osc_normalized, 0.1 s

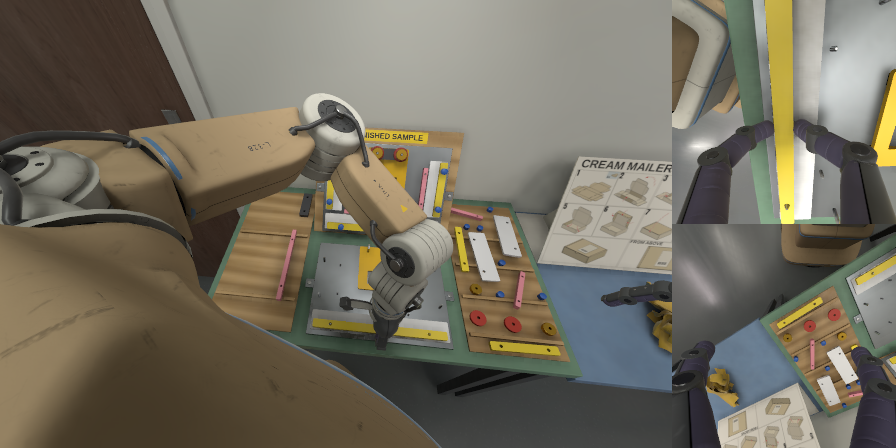R 416 -224 294, 0 0 -100, 0 100 0, 126, tips 0 -74 146, 0 74 147. L 267 87 30, 1 0 -100, 82 57 0, 16, tips 0 16 145, 0 -16 147. Base. Head 40 52. Camera 75 47 630, 47 40 -79, 64 -77 0

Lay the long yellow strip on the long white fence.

[0.000, 0.000, 0.000, 0.000, 0.000, 0.000, -1.00, 0.000, 0.000, 0.000, 0.000, 0.000, 0.000, 0.000, 0.008, 0.045, 0.000, 0.000, 0.000, 0.57, 0.000, 0.033, 0.001, 0.000, -0.036, 0.001, 0.000, 0.000, 0.000, 0.000, 0.000]
